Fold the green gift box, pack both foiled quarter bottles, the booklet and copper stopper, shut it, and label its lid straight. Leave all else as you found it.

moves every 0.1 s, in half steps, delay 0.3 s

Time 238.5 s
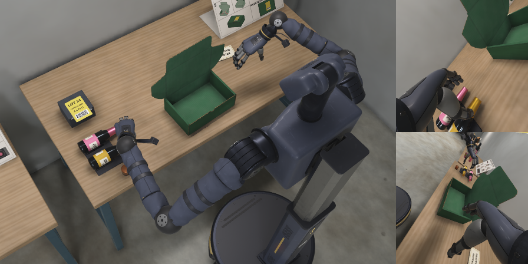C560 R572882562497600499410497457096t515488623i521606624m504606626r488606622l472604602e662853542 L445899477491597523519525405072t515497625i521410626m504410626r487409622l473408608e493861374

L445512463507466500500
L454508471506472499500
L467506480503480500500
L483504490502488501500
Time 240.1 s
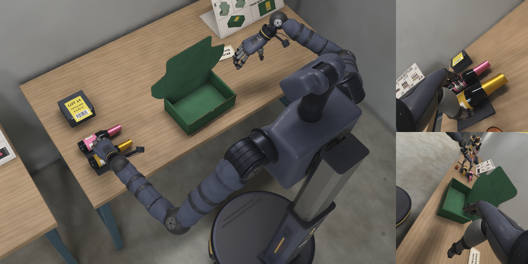C560 R572882562497600499410497457096t515488623i521606624m504606626r488606622l472604602e662853542 L424918469482595526555531423072t515497625i521410626m504410626r487409622l473408608e499870380

hold
hold
hold
Lt500492500i500508500m500508500r500508500l500508501
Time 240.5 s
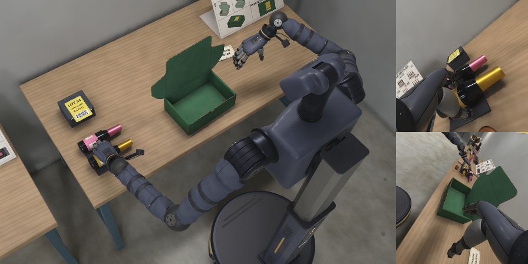C560 R572882562497600499410497457096t515488623i521606624m504606626r488606622l472604602e662853542 L424923470482595526555532423072t515497625i521410626m504410626r487409622l473408608e499871382

Lt500489500i500511500m500512500r500511500l500512501
Lt500489500i500511500m500512500r500511500l500512500
Lt500490500i500512500m500513500r500512500l499511500
Lt500503500i500512500m500502500r500512500l499506500
Lt501488498i500505499m500503498r500502499l500502500
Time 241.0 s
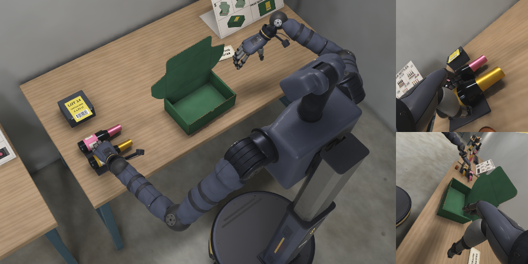C560 R572882562497600499410497457096t515488623i521606624m504606626r488606622l472604602e662853542 L424923470482595526555531423053t515489625i521420626m504420626r488419622l473420609e499871382

Lt502472495i500509498m500505498r500504499
L502502497498498499500t504459490i500514496m500508497r500504499
Lt503463491i499516497m500509498r500504499
Lt503462489i499521495m500514496r501506499l500504500
